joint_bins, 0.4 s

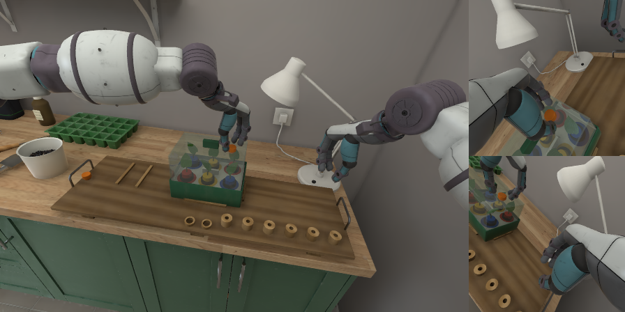R joints 149 79 -99 110 94 -70 13, 673 -413 1144, -1 0 -100, 94 34 -1, 25, tips 21 35 153, 34 81 155, 9 81 155. L joints 140 22 -93 97 80 -67 50, 753 -137 1139, 0 0 -100, -86 50 0, 35, tips 22 -30 153, 34 -85 155, 9 -86 154. Torso joints 382. Base. Camera 171 -193 1488, 82 6 -56, 13 -99 8

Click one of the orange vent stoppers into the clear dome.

128 128 128 128 128 128 129 54 128 128 128 128 128 128 128 128 128 125 119 129 110 129 129 118 76 128 128 128 128 128 128 128 128 128 128 128 128 128
